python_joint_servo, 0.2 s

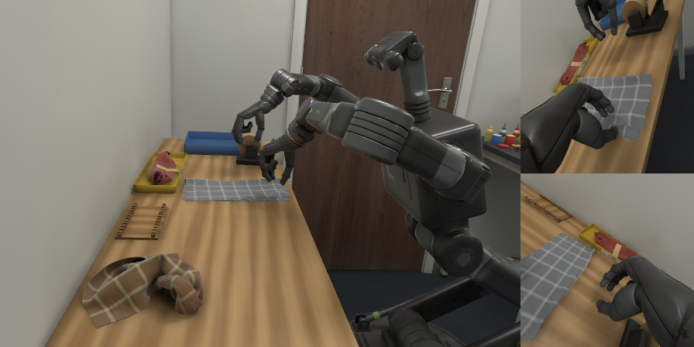R joints 144 64 -107 118 -94 61 -125, 537 -212 908, 5 22 -98, 99 12 7, 23, tips 15 28 124, 24 65 125, 6 66 125, -10 40 66, -22 39 59. L joints 134 31 -100 120 82 -55 53, 469 -16 861, 1 -4 -100, -72 69 -3, 24, tips 15 -27 124, 24 -67 125, 6 -66 125, -10 -40 66, -21 -39 59. Torso joints 101. Base. Camera 627 1052 1231, -10 -94 -32, -99 9 6
right.servo_j([2.515, 1.113, -1.876, 2.065, -1.634, 1.061, -2.174])
right.gripper.move(0.023)
right.move_thumb(0.015, 0.028, 0.124)
right.move_index(0.024, 0.065, 0.125)
right.move_middle(0.006, 0.066, 0.125)
right.move_ring(-0.010, 0.040, 0.066)
right.move_little(-0.022, 0.039, 0.059)
left.servo_j([2.344, 0.541, -1.746, 2.092, 1.436, -0.952, 0.928])
left.gripper.move(0.024)
left.move_thumb(0.015, -0.027, 0.124)
left.move_index(0.024, -0.067, 0.125)
left.move_middle(0.006, -0.066, 0.125)
left.move_ring(-0.010, -0.040, 0.066)
left.move_little(-0.021, -0.039, 0.059)
torso.move(0.101)
base.move(0.000, 0.000, 0.000)

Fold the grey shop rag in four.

right.move_middle(0.007, 0.066, 0.125)
right.move_little(-0.021, 0.039, 0.059)
left.servo_j([2.330, 0.511, -1.752, 2.104, 1.406, -0.951, 0.958])
left.gripper.move(0.025)
left.move_middle(0.006, -0.067, 0.125)
